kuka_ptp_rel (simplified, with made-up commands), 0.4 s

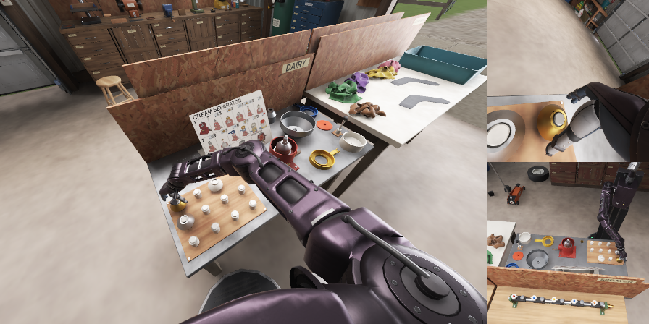R joints 73 -2 -114 60 79 -31 12, 509 150 63, -4 -8 -100, 50 86 -9, 81, tips 12 -8 104, 20 86 105, 5 86 105, -8 34 55, -18 33 50. Torso joints 693. Base. Head -18 50. Camera 125 -24 679, 61 -20 -77, -31 -95 0

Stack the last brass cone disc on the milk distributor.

PTP_REL {A1 -0.84, A2 -0.07, A3 0.11, A4 -1.02, A5 0.30, A6 0.63, A7 -1.10}
